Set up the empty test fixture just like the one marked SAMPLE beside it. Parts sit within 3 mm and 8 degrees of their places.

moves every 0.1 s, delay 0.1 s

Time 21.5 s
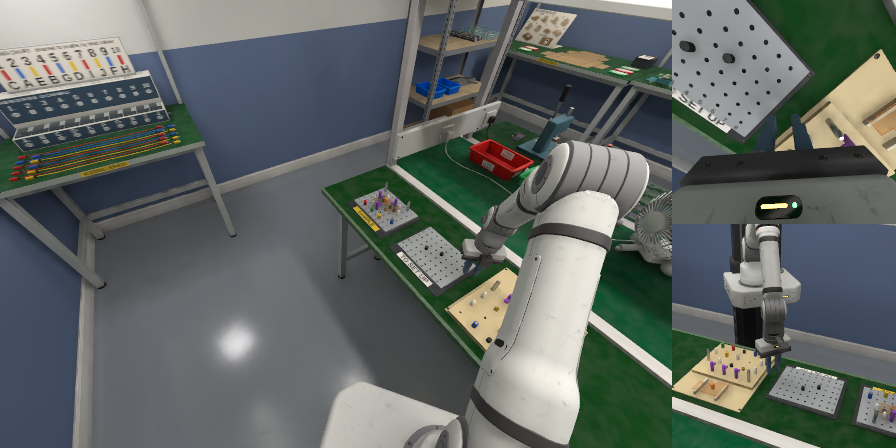C546 R613686373500600501599500484022e585554322

R527500449499496500500
R527499450500496500500
R526500450500496500500
R525500454
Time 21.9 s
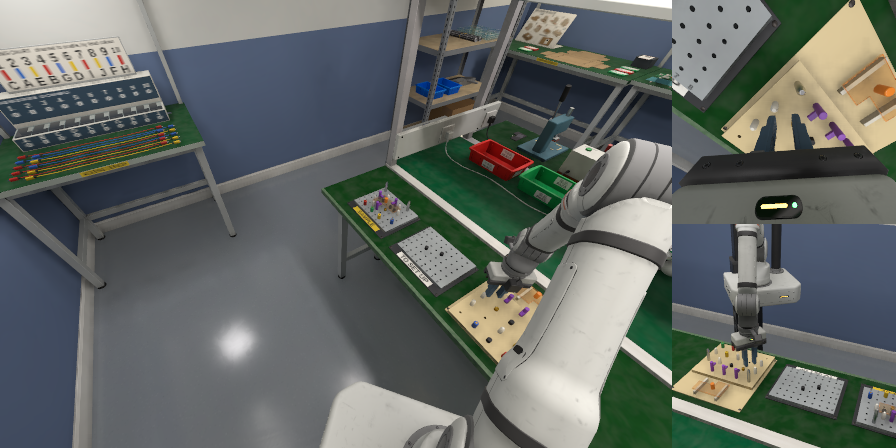C546 R623686353499600501599501490022e593549313

R521501460499497499500
R515502472
R509504483500498500500
R504507493
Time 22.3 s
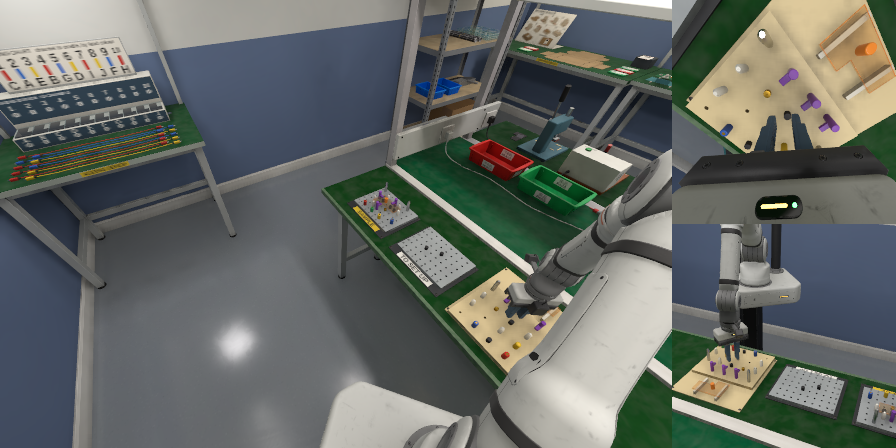C546 R630687341500600501600500493022e598548307

R502510497
R500510500
R500508500
R500506500
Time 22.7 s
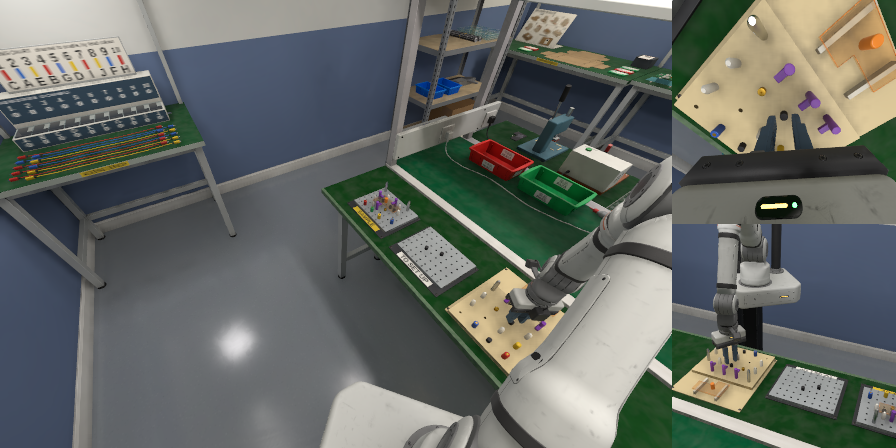C546 R631691340500600500600500493022e600550308

hold
R500501500
hold
hold
R500502501
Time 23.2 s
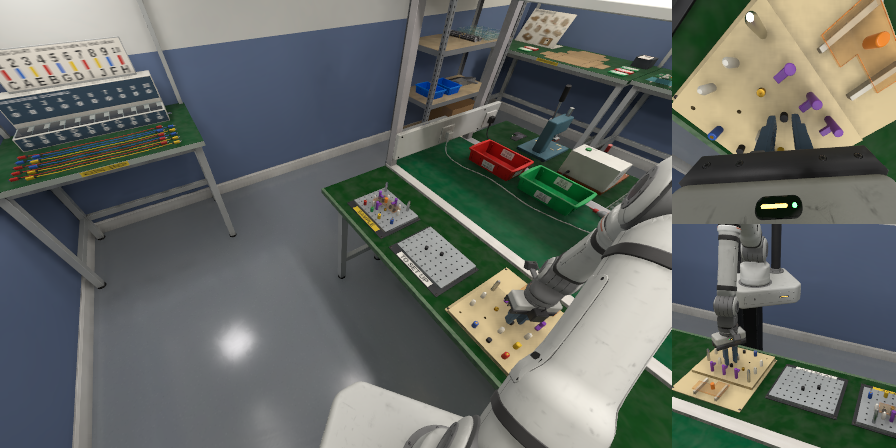C546 R631691340500600500600500493022e600551308

R500504501
R500506501
R500507500
R500506500
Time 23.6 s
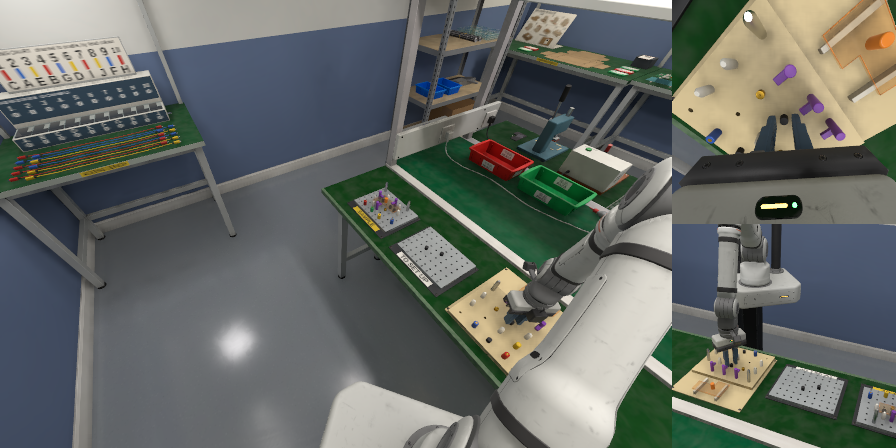C546 R631694340500600500600500493022e601552309

R500504500
R500502500
hold
hold
